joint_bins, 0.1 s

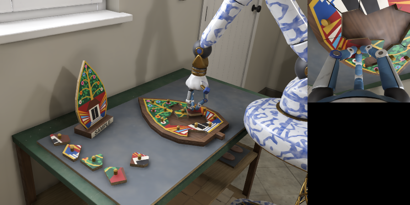R joints -15 33 0 121 0 26 -12, 439 103 68, 1 1 -100, 89 46 1, 6, tips 0 -13 148, 12 5 146, -7 4 145. Torso joints 508. Base. Camera -149 1094 653, 56 -69 -45, -75 -65 6

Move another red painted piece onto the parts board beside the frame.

128 130 128 128 128 126 128 0 128 128 128 128 128 128 128 128 128 128 128 128 128
